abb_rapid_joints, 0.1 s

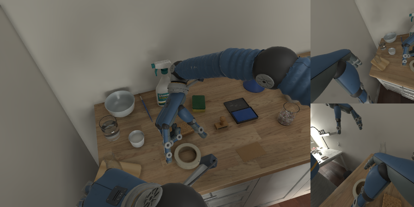R joints 102 12 -14 47 -128 94 95, 675 -303 996, -60 27 -75, 41 91 0, 110, tips 27 -18 196, 27 167 197, 11 70 120, -18 64 106. L joints 141 16 48 111 91 50 -91, 657 45 1205, 0 0 -100, -100 0 0, 154, tips 26 17 196, 37 -167 198, 7 -168 200, -22 -169 194. Torso joints 353. Camera 472 138 1775, 41 -55 -73, -86 -51 -10
T_ROB_R: MoveAbsJ [101.7,11.6,-13.7,46.9,-128.0,93.8,95.1], vmax, fine, tool0;
T_ROB_R: g_MoveTo 110.2;
T_ROB_R: Set_thumb [26.7,-17.7,196.2];
T_ROB_R: Set_index [27.0,166.8,197.3];
T_ROB_R: Set_middle [10.6,70.0,119.6];
T_ROB_R: Set_ring [-18.5,64.4,106.4];
T_ROB_L: MoveAbsJ [141.5,16.3,48.1,110.7,90.6,50.2,-91.0], vmax, fine, tool0;
T_ROB_L: g_MoveTo 153.6;
T_ROB_L: Set_thumb [26.5,17.3,196.4];
T_ROB_L: Set_index [37.1,-167.1,198.5];
T_ROB_L: Set_middle [7.1,-167.7,199.6];
T_ROB_L: Set_ring [-22.1,-168.6,193.7];
Set_torso [353.0];

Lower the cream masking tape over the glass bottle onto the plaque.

T_ROB_R: MoveAbsJ [100.4,11.6,-13.7,46.5,-127.7,93.2,94.4], vmax, fine, tool0;
T_ROB_R: g_MoveTo 92.9;
T_ROB_R: Set_thumb [26.7,-6.6,198.2];
T_ROB_R: Set_index [27.0,153.8,200.3];
T_ROB_R: Set_middle [11.0,69.8,120.4];
T_ROB_R: Set_ring [-17.9,64.2,106.3];
